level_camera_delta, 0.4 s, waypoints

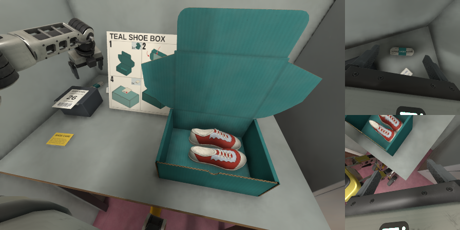R 342 165 52, -33 84 43, 79 0 61, 110. L -396 300 593, -40 86 32, 63 0 77, 104. Base. Head 17 45. Camera 1218, 0 71 71, 100 0 0

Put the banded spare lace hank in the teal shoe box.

R500500500 L489566515501485501500 B500500500
